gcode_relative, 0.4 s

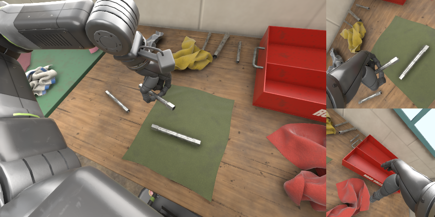R 459 -222 1004, 0 0 -100, 99 10 0, 96, tips 15 -12 123, 21 106 124, 4 106 125, -13 107 122, -28 104 102. L 348 207 866, -37 8 -92, -90 22 38, 3, tips 18 -33 106, 19 -59 108, 6 -45 63, -10 -42 56, -22 -42 51. Base. Head 30 47. Camera 178 40 1192, 40 34 -85, 49 -87 -12

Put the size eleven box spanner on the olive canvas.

T1 G91 G1 X0.2 Y-0.4 Z-0.2
T2 G91 G1 X-13.3 Y-51.8 Z-10.8 A1.4 B2.7 C12.2 S0.0
